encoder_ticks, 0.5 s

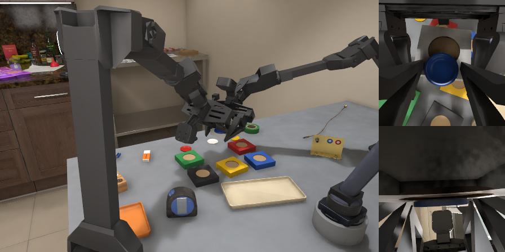R joints 50 41 67 63 58 -89, 337 91 113, -32 78 -53, -93 -36 4, 65. L joints 48 7 110 34 30 132, 344 74 127, 19 -62 -76, -95 -32 2, 43. Camera -217 487 439, 80 -44 -40, -49 -87 -2
2612,2518,2807,2762,2708,1033,65,2591,2131,3294,2431,2391,3551,43

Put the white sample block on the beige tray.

2613,2518,2807,2762,2708,1033,59,2566,2084,3357,2470,2388,3492,32
